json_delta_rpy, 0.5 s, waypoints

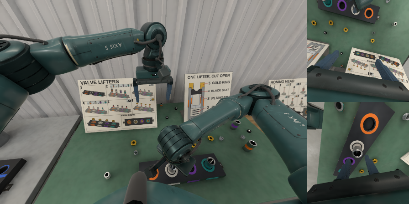R 269 -113 91, 15 -19 -97, 78 63 0, 41. L 446 -49 273, 0 0 -100, 0 100 0, 110. Base. Head -7 38. Camera 115 -10 511, 78 -10 -62, -12 -99 0

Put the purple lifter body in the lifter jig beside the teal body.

{"right": {"position": {"x": 77.6, "y": -187.3, "z": 8.0}, "rotation": {"roll": 2.0, "pitch": 1.0, "yaw": -25.8}, "grip": 0.48}, "left": {"position": {"x": 0.1, "y": -0.5, "z": 0.0}}}
